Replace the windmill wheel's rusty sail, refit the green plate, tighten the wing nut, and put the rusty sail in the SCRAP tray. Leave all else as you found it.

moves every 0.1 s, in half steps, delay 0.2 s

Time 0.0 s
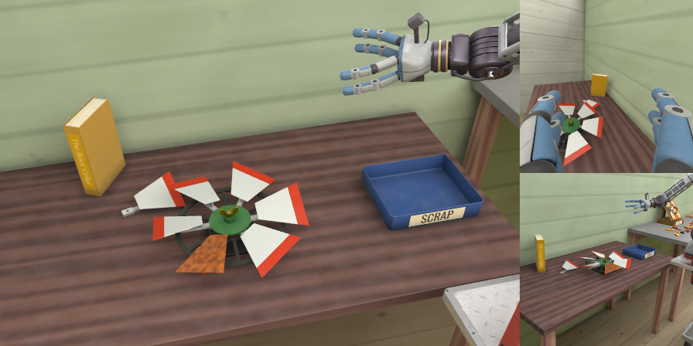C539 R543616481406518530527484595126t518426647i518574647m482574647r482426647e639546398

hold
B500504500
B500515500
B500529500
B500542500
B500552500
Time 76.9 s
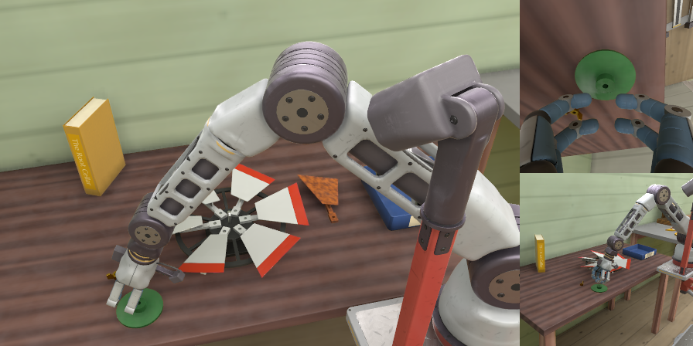C539 R424711411461592507484500401033t518472632i518520629m482520629r482480628e512584396

R497528500t500502500i500502500m500502500r500498500
R496538502
R499534502
R499524502
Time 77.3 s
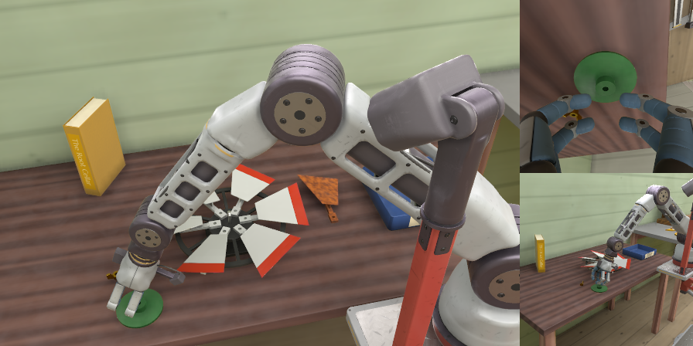C539 R424715411461592507484500401036t518474631i518526630m482525630r482475630e510587397

hold
R500502500
hold
hold
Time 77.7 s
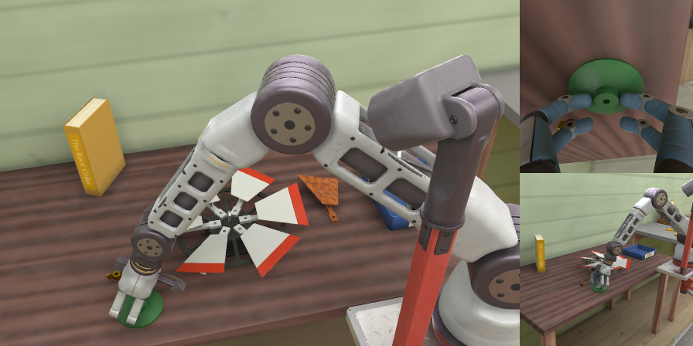C539 R423719411461592507483500401036t518474631i518526630m482526630r482474630e509589397

Rt500504500i500497500m500497500r500503500
Rt500506500i500495500m500495500r500505500
hold
Ri500495500m500495500r500505500
Rt500497500i500501500m500495500r500505500
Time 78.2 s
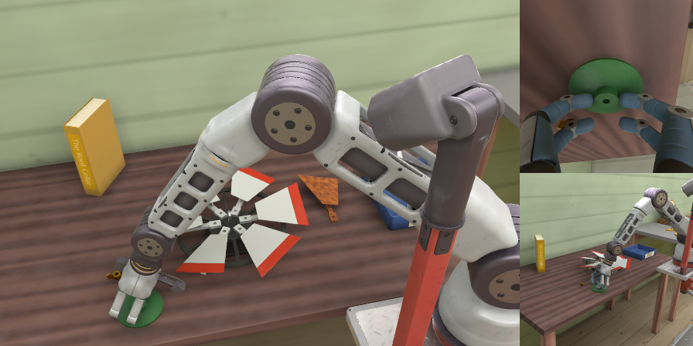C539 R423719411461592507484500401029t518478631i518523630m482523630r482477630e509589397

Ri500501500m500495500r500505500
Rm500495500r500505500
Rm500495500r500505500
Rm500495500r500505500
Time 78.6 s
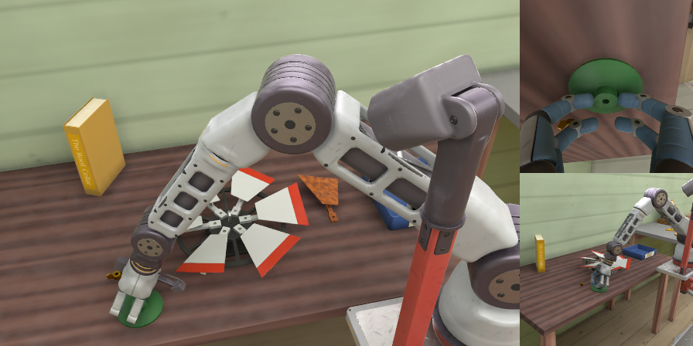C539 R423719411461592507484500401031t518476631i518523631m482517630r482482630e509589397

Rm500495500r500505500
Rm500495500r500505500
Rm500495500r500505500
Rm500495500r500505500
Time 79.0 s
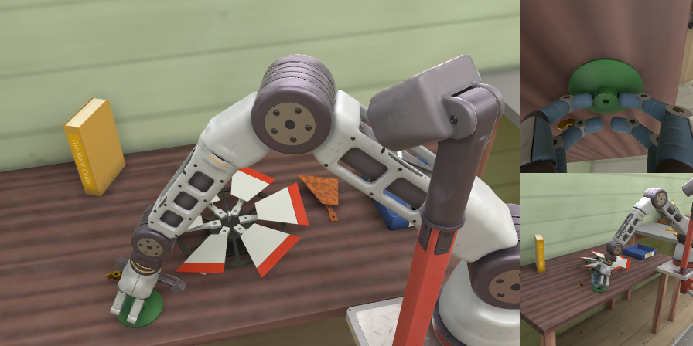C539 R423719411461592507484500401031t518476631i518523631m482511630r482488630e509589397

Rm500495500r500505500
Rt500506499i500496499m500498499r500502499
Rt500511497i500489496m500492495r500508495
Rt500506500i500497500m500497500r500503500
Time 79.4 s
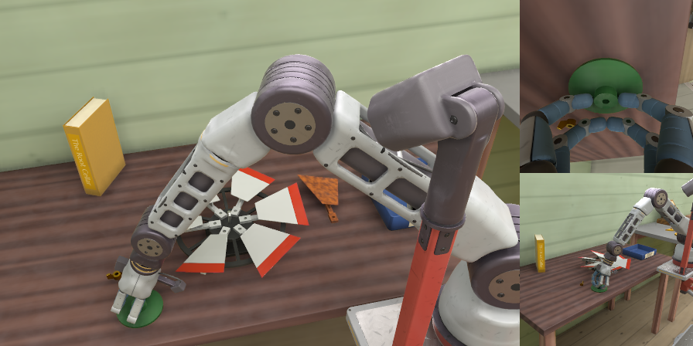C539 R423719411461592507484500401031t518476631i518523631m482507631r482493631e509589397

Rt500505499i500495498m500495498r500505498
Rt500508497i500489495m500489494r500511494
Rt500512493i500482490m500484488r500516488
R500500500
R500496500t500513494i500481491m500483489r500517489
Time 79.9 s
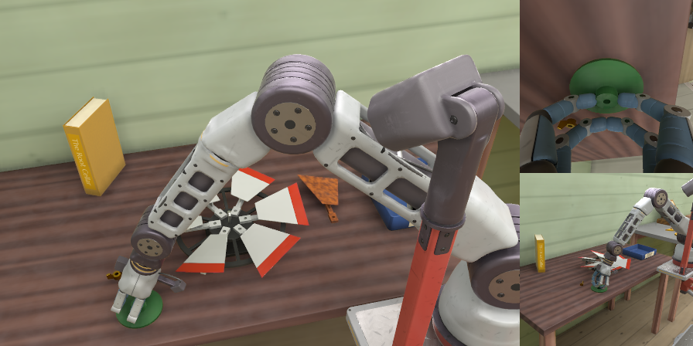C539 R423719411461592507484500401024t518481631i518521630m482505631r482494631e509589397

R500484500
R500466500t500513493
R502446501499500502500
R505428503499502504500
